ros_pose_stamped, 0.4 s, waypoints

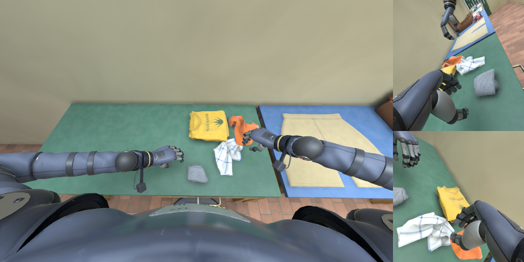R 388 -218 992, 11 12 -99, 72 67 17, 19, tips 15 30 124, 21 63 125, 4 64 125, -13 65 122, -27 66 109. L 312 114 926, 12 -23 -97, -44 86 -26, 45, tips 15 -17 124, 21 -77 125, 4 -77 126, -13 -77 122, -28 -79 109. Base. Head 3 58. Camera 119 4 1529, 53 3 -85, 5 -100 0
right_pose: {position: {x: 0.3876, y: -0.2185, z: 0.9915}, orientation: {x: 0.396, y: 0.914, z: 0.080, w: 0.027}}
right_gripper: {position: 0.0191}
right_thumb: {thumb_x: 0.0150, thumb_y: 0.0297, thumb_z: 0.1244}
right_index: {index_x: 0.0211, index_y: 0.0634, index_z: 0.1252}
right_middle: {middle_x: 0.0038, middle_y: 0.0641, middle_z: 0.1249}
right_ring: {ring_x: -0.0127, ring_y: 0.0646, ring_z: 0.1219}
right_little: {little_x: -0.0271, little_y: 0.0665, little_z: 0.1091}
left_pose: {position: {x: 0.3122, y: 0.1145, z: 0.9258}, orientation: {x: -0.230, y: 0.965, z: -0.125, w: 0.032}}
left_gripper: {position: 0.0449}
left_thumb: {thumb_x: 0.0147, thumb_y: -0.0169, thumb_z: 0.1243}
left_index: {index_x: 0.0208, index_y: -0.0768, index_z: 0.1252}
left_middle: {middle_x: 0.0038, middle_y: -0.0769, middle_z: 0.1255}
left_ring: {ring_x: -0.0126, ring_y: -0.0772, ring_z: 0.1219}
left_little: {little_x: -0.0277, little_y: -0.0791, little_z: 0.1094}
base: {forward: 0.0000, left: 0.0000, turn_left: 0.000}
head: {pan: 0.052, tilt: 1.014}

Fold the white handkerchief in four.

right_pose: {position: {x: 0.3939, y: -0.2200, z: 0.8952}, orientation: {x: 0.419, y: 0.907, z: 0.036, w: 0.013}}
right_gripper: {position: 0.0259}
right_thumb: {thumb_x: 0.0152, thumb_y: 0.0263, thumb_z: 0.1244}
right_index: {index_x: 0.0209, index_y: 0.0670, index_z: 0.1252}
right_middle: {middle_x: 0.0038, middle_y: 0.0676, middle_z: 0.1251}
right_ring: {ring_x: -0.0127, ring_y: 0.0683, ring_z: 0.1219}
right_little: {little_x: -0.0271, little_y: 0.0701, little_z: 0.1091}
left_pose: {position: {x: 0.3122, y: 0.1144, z: 0.9257}, orientation: {x: -0.230, y: 0.965, z: -0.125, w: 0.031}}
left_gripper: {position: 0.0451}
left_thumb: {thumb_x: 0.0148, thumb_y: -0.0167, thumb_z: 0.1243}
left_index: {index_x: 0.0208, index_y: -0.0765, index_z: 0.1252}
left_middle: {middle_x: 0.0038, middle_y: -0.0765, middle_z: 0.1255}
left_ring: {ring_x: -0.0126, ring_y: -0.0769, ring_z: 0.1219}
left_little: {little_x: -0.0277, little_y: -0.0793, little_z: 0.1094}
base: {forward: 0.0000, left: 0.0000, turn_left: -0.001}
head: {pan: 0.049, tilt: 1.014}
